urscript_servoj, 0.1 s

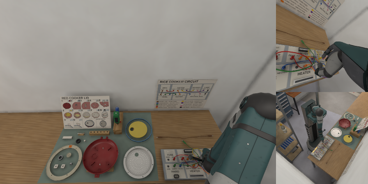R joints 32 48 143 -47 0, 376 -177 175, 0 0 -100, 85 -52 0, 12, tips 17 28 107, 17 66 108, 6 44 74. Torso joints 856. Base. Camera 23 181 1016, 74 8 -66, 10 -99 0
servoj([0.5506, 0.8373, 2.4887, -0.8290, 0.0002])
rq_move(222)
set_thumb([0.017, 0.028, 0.107])
set_index([0.017, 0.066, 0.108])
set_middle([0.006, 0.044, 0.074])
set_torso([0.856])
set_base([0.000, 0.000, 0.0000])

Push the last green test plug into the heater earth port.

servoj([0.4969, 0.9002, 2.4534, -0.8569, 0.0015])
rq_move(221)
set_thumb([0.017, 0.027, 0.107])
set_base([0.000, 0.000, -0.0001])
